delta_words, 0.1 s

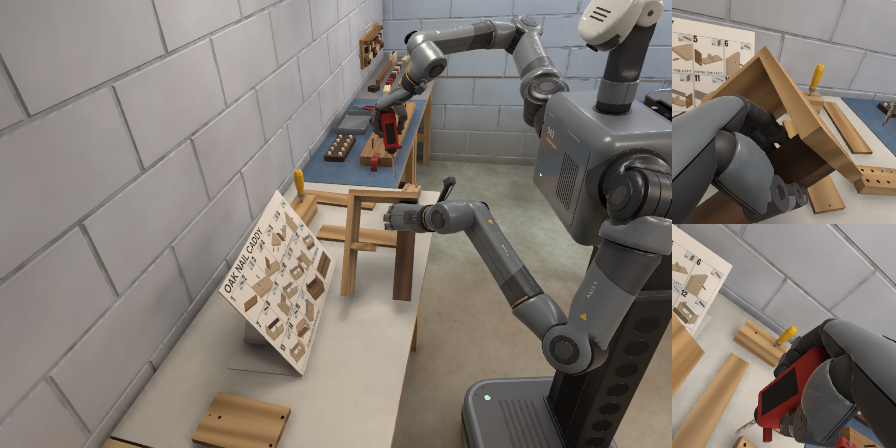R 109 519 1196, 0 100 0, -94 0 33, 33, tips 0 23 121, 26 69 124, 6 76 126, -15 75 121. L 136 680 1002, 15 65 75, 98 1 -21, 41, tips 18 -19 123, 26 -76 125, 6 -76 124, -15 -77 121. Base. Camera 892, -5 57 82, 100 8 0

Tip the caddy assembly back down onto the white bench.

R away 7 cw 1 close 15t517548478i498481493m500477493r501491498 L right 5 down 17 away 20 tipnear 8 tipleft 2 close 15t508448476i497532489m500517495r500508499 B500500500
